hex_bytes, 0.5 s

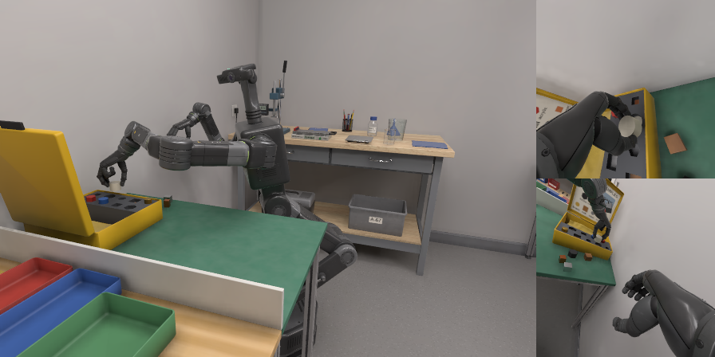R -432 325 1643, -14 96 -23, -72 -26 -64, 48, tips 15 15 124, 21 78 125, 4 79 125, -13 79 121, -27 81 109. L -581 399 1234, 0 100 0, 99 0 12, 34, tips 15 -22 125, 24 -71 125, 7 -71 125, -10 -43 56, -22 -42 51. Base. Camera 1307, 1 29 96, 100 -2 0

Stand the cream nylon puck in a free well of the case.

8008008008008008007E88008008008008008008008008008008008008008008007EC7048ED80481683ACB9800800800800800800800800800800800800800800800800800800
